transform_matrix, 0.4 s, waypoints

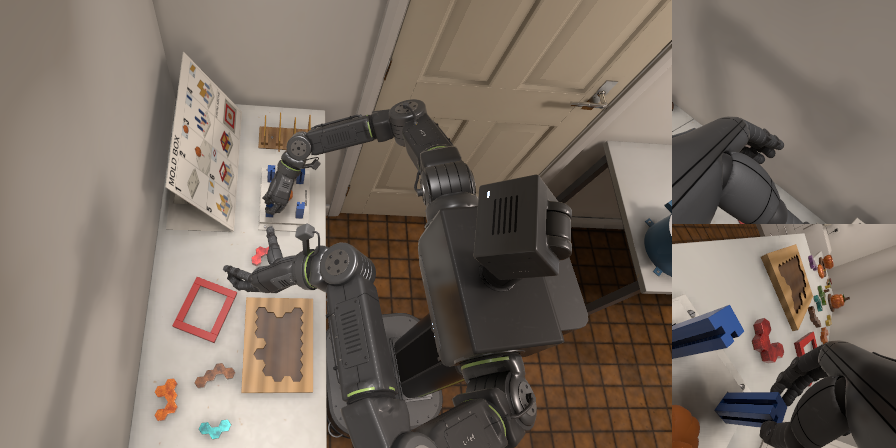R 405 -415 85, 45 -6 -89, 16 99 1, 22, tips 12 21 104, 20 55 105, 5 56 105, -9 35 47, -18 35 43. L 478 -92 568, 36 -78 -52, -77 -56 31, 81, tips 13 10 103, 18 -89 104, 3 -90 105, -11 -90 102, -24 -88 86. Base. Camera 487 237 1432, -17 -39 -91, -98 14 13
right matrix: -0.877 0.157 0.454 0.405 0.146 0.987 -0.060 -0.415 -0.457 0.014 -0.889 0.085; gripper: 0.022; thumb: 0.012 0.021 0.104; index: 0.020 0.055 0.105; middle: 0.005 0.056 0.105; ring: -0.009 0.035 0.047; little: -0.018 0.035 0.043
left matrix: 0.533 -0.765 0.360 0.478 -0.285 -0.563 -0.776 -0.092 0.797 0.311 -0.518 0.568; gripper: 0.081; thumb: 0.013 0.010 0.103; index: 0.018 -0.089 0.104; middle: 0.003 -0.090 0.105; ring: -0.011 -0.090 0.102; little: -0.024 -0.088 0.086
base: 0.000 0.000 0.000

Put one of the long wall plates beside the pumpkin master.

right matrix: -0.816 0.395 0.423 0.372 0.356 0.919 -0.170 -0.453 -0.456 0.012 -0.890 0.120; gripper: 0.038; thumb: 0.013 0.013 0.105; index: 0.020 0.064 0.105; middle: 0.005 0.065 0.105; ring: -0.009 0.034 0.054; little: -0.018 0.033 0.047
left matrix: 0.532 -0.766 0.361 0.478 -0.284 -0.563 -0.776 -0.092 0.798 0.311 -0.517 0.568
